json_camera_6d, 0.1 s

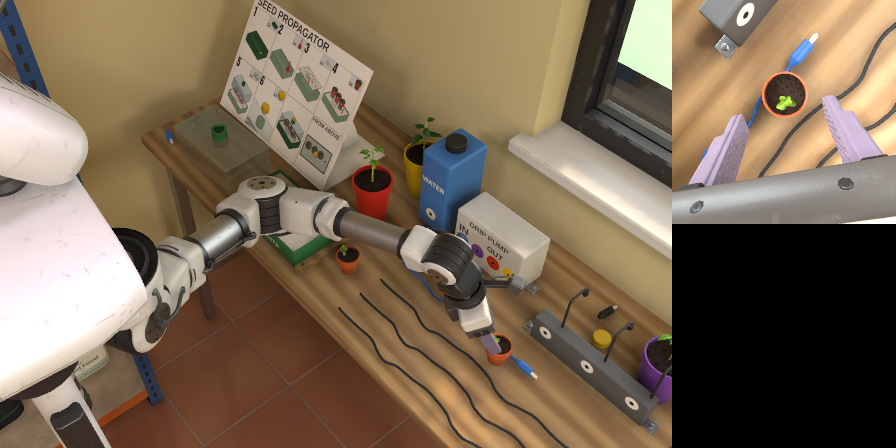R 273 189 1345, 43 60 67, 5 73 -68, 66. Base. Camera 1217, -2 -68 -74
{"arm": {"position": [0.273, 0.189, 1.345], "rotation": [0.900, -0.326, -0.290, 0.046, 0.732, -0.679], "gripper": 0.066}, "base": [0.000, 0.000, 0.000]}

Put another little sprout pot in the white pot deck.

{"arm": {"position": [0.274, 0.190, 1.346], "rotation": [0.900, -0.326, -0.290, 0.046, 0.732, -0.679], "gripper": 0.066}, "base": [0.000, 0.000, 0.000]}
